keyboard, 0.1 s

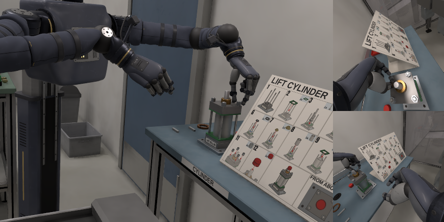R 16 222 1054, 48 71 52, 74 0 -68, 11, tips 15 28 124, 15 65 125, 6 43 74, -10 40 66, -21 39 60. L 255 259 1169, -7 100 -7, -69 0 72, 9, tips 15 -30 125, 15 -64 126, 6 -43 70, -10 -41 61, -21 -39 56. Base. Camera 427, 2 26 97, 100 -9 0

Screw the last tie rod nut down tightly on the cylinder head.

L> d1 f1 q1 ring 0 0 1 little 0 1 1
